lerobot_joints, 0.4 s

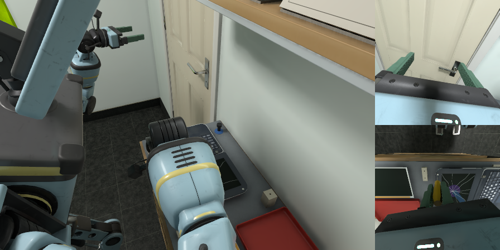R joints 130 43 -92 131 -78 88 -105, 361 -150 143, 0 1 -100, -23 97 1, 19. L joints 35 46 50 143 -134 83 16, 409 506 355, 97 24 -7, 24 -97 -3, 110. Torso joints 410. Base. Camera 290 -484 663, 24 72 -65, 94 -35 -3
{"right_j1.pos": 129.8, "right_j2.pos": 43.2, "right_j3.pos": -92.4, "right_j4.pos": 131.3, "right_j5.pos": -78.2, "right_j6.pos": 88.1, "right_j7.pos": -105.4, "right_grip.pos": 17, "left_j1.pos": 34.6, "left_j2.pos": 45.6, "left_j3.pos": 49.7, "left_j4.pos": 142.9, "left_j5.pos": -134.4, "left_j6.pos": 82.7, "left_j7.pos": 16.3, "left_grip.pos": 100, "t1.pos": 409.9, "forward.pos": 0.0, "left.pos": 0.0, "turn_left.pos": 0.0}

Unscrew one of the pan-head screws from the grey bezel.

{"right_j1.pos": 133.4, "right_j2.pos": 42.9, "right_j3.pos": -95.7, "right_j4.pos": 131.1, "right_j5.pos": -76.9, "right_j6.pos": 85.6, "right_j7.pos": -53.0, "right_grip.pos": 0, "left_j1.pos": 34.9, "left_j2.pos": 46.0, "left_j3.pos": 49.8, "left_j4.pos": 142.8, "left_j5.pos": -134.1, "left_j6.pos": 82.9, "left_j7.pos": 16.6, "left_grip.pos": 100, "t1.pos": 408.0, "forward.pos": -0.1, "left.pos": -0.2, "turn_left.pos": 0.0}
